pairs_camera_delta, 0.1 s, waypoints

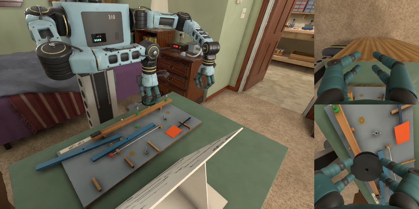R -38 -22 718, -3 84 54, 39 51 -77, 52, tips 19 -34 118, 19 34 118, -19 34 118, -19 -34 118. L 272 -107 931, -3 84 54, 69 41 -60, 26, tips 18 21 131, 19 -21 131, -19 -20 131, -19 21 131. Base. Camera 1274, 3 -84 -54

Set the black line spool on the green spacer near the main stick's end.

R: position x=+53 y=-33 z=+63 rotation rx=-0.1 ry=-0.5 rz=-0.2 grip=-15 thumb thumb_x=+0 thumb_y=+5 thumb_z=-1 index index_x=+0 index_y=-8 index_z=-2 middle middle_x=+0 middle_y=-8 middle_z=-2 ring ring_x=+0 ring_y=+9 ring_z=-2 | L: position x=+0 y=+0 z=+0 grip=+1 thumb thumb_x=+0 thumb_y=+0 thumb_z=+0 index index_x=+0 index_y=+0 index_z=+0 middle middle_x=+0 middle_y=+0 middle_z=+0 ring ring_x=+0 ring_y=+0 ring_z=+0 | base forward=+1 left=+0 turn_left=+0.0
